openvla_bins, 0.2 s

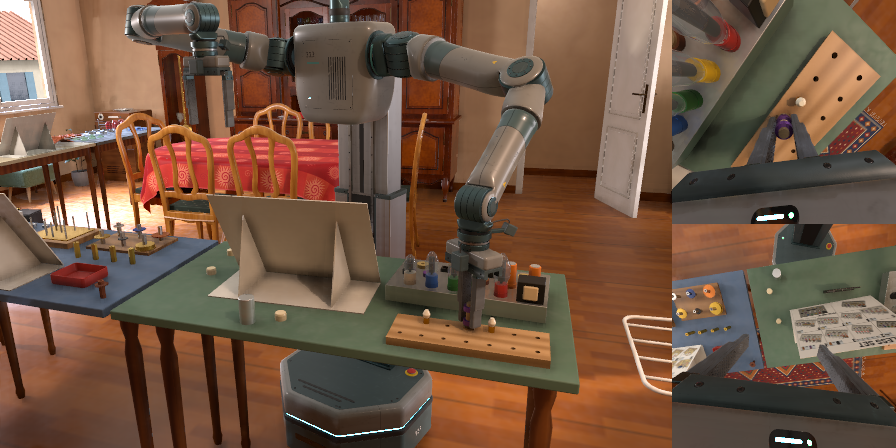R -333 -275 1463, 2 95 30, 81 15 -56, 128. L 290 205 1191, 2 95 30, 44 26 -86, 27. Base. Camera 1394, -2 -96 -29

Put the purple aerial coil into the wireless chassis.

128 128 128 128 128 128 255 126 107 128 127 125 127 0 128 128 128
